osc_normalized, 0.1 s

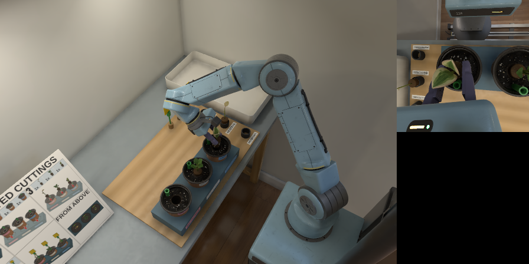R 444 13 957, -65 -12 -75, -21 98 2, 29. Base. Camera 114 556 1797, 37 -50 -78, -83 -55 -4

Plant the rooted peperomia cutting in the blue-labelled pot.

[-0.001, -0.003, -0.022, -0.005, 0.004, -0.006, 0.34, 0.000, 0.000, 0.000]
